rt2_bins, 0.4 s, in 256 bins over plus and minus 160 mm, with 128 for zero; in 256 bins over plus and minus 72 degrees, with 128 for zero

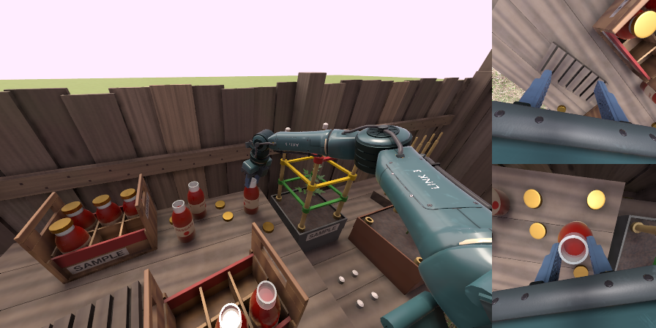R 624 -234 158, 24 9 -97, 35 -94 0, 39. L 439 402 284, 0 -1 -100, 58 -81 0, 66. Base. Camera 115 -30 564, 82 -29 -50, -33 -94 0

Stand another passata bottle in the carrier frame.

0 129 128 166 128 128 128 253 128 128 128 128 128 128 101 128 128 128
